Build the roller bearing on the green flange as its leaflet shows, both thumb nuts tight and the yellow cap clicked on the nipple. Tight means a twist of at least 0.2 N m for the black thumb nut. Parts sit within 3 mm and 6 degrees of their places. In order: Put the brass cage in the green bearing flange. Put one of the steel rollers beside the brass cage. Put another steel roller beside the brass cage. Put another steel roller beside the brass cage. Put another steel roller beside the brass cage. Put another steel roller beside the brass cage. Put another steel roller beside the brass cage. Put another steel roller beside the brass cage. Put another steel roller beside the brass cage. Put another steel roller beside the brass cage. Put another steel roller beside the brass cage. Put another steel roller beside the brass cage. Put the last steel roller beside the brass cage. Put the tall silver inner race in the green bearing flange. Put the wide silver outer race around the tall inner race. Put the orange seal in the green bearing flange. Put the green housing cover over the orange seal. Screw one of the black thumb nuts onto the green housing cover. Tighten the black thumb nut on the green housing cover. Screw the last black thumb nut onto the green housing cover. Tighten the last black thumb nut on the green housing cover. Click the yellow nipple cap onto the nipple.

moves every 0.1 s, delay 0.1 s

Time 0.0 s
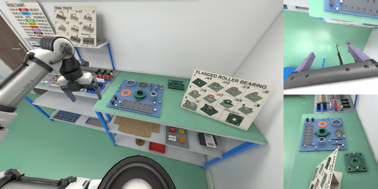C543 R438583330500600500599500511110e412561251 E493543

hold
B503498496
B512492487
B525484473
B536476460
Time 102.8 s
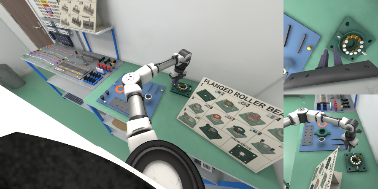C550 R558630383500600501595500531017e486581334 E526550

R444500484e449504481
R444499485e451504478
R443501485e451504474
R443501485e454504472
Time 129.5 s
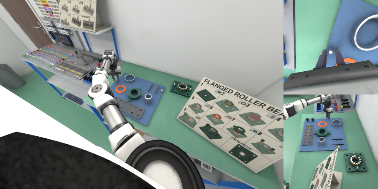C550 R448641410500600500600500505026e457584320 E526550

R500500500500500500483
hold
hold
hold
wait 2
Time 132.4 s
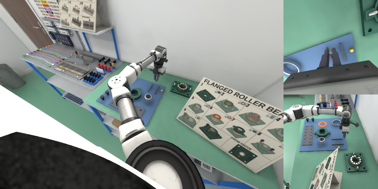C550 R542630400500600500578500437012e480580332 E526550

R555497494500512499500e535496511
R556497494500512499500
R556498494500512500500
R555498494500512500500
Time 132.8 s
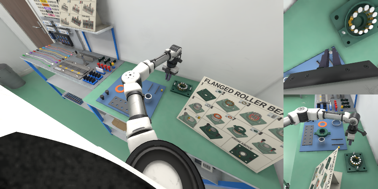C550 R562629397500600500567500426012e496579336 E526550

R553500495501512500500e543495505
R548503495501511500500
R534506497500508500500
R519510498500504500500
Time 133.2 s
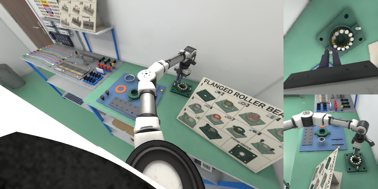C550 R581631395500600500555500417012e512579337 E526550

R507507500
hold
hold
hold
hold
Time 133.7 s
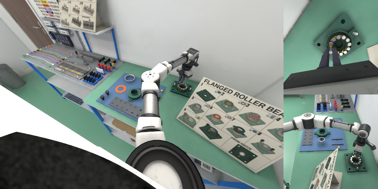C550 R583633395500600500555500416012e514580337 E526550

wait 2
R501501500
R501503500
R500504500
R500505500
R500506500
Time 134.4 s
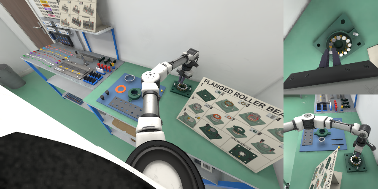C550 R583635395500600500555500416012e514581337 E526550

R500506500
R500506500
R500506500
R500506500
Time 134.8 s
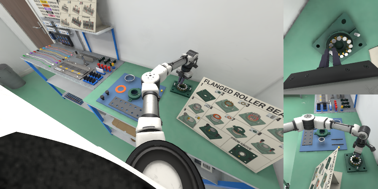C550 R583637395500600500555500416012e514582337 E526550

R500506500
R500506500
R500505500
R500504500
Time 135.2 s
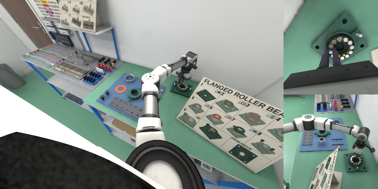C550 R583640395500600500555500416012e514583337 E526550

hold
hold
R500502500500500500514
R500502500500500500505
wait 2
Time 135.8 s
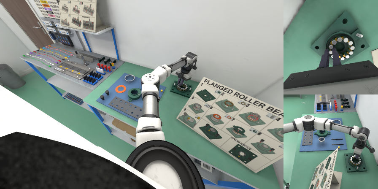C550 R583640395500600500555500416017e514584337 E526550

hold
hold
R500498499
R500491500
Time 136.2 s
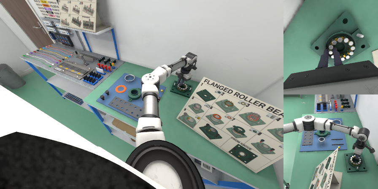C550 R583640395500600500555500416017e514584337 E526550

R498483499
R492477495
R482476490e476488501
R468482483e457493498
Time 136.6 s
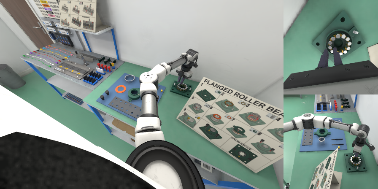C550 R580632393500600500555500416017e509580337 E526550

R456489476500500500540e444496495
R450495472499500500540
R449497471499500500540
R450497471499500500540
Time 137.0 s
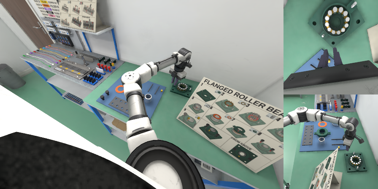C550 R561629383500600501555501416022e485580334 E526550

R450497471499500500540e446503479
R450496471499500500529e448500476
R450497471e450500473
R450497472
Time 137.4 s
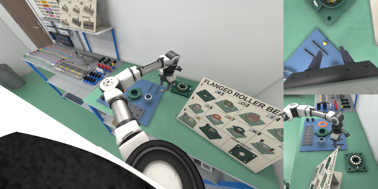C550 R538627369500600501555500416066e463581324 E526550

R450497472
R451497472
R454499474e463504465
R466503481e474502473
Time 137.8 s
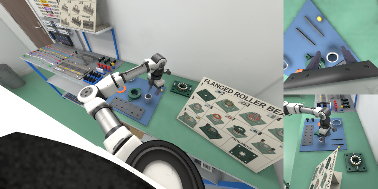C550 R520626360500600500555500416066e446583310 E526550

R479505488
R491505495
R497501499500500500500
hold
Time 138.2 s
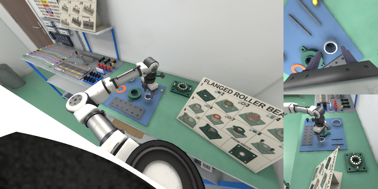C550 R515628357500600500555500416066e441584305 E526550

R500500500
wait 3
R500505500
R500510500
R500516500
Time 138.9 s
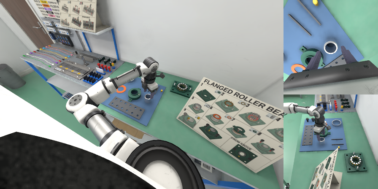C550 R515630357500600500555500416066e441585305 E526550

R500519501
R500518500
R500514500
hold
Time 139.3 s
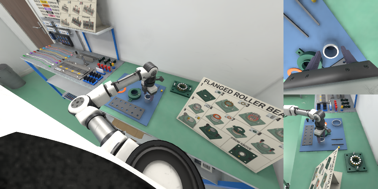C550 R515637357500600500555500416066e441589304 E526550

R500503500
hold
R500500500
R500499500500500500479
hold
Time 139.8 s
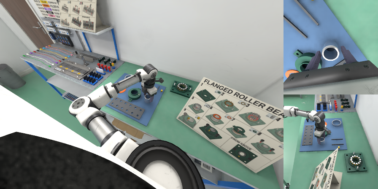C550 R515637357500600500555500416066e441589304 E526550

hold
hold
hold
hold
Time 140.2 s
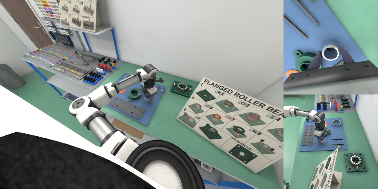C550 R515637357500600500555500416052e441589304 E526550

hold
R500500500500500500492
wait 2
R501493500
R504486502e501489504
R515481507
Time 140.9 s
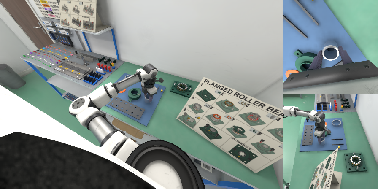C550 R515635357500600500555500416052e442587305 E526550

R529480513
R542485518
R548492521
R550495522e541493533
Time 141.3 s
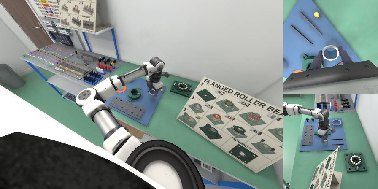C550 R531629364500600500555500416052e454584317 E526550

R550495522e544490531
R551495522
R551495522
R551495522
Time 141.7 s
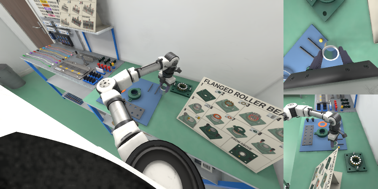C550 R549627371500600500555500416052e473581329 E526550

R551495522
R551495522e553492516
R550495523e555490513
R549497522e556492510
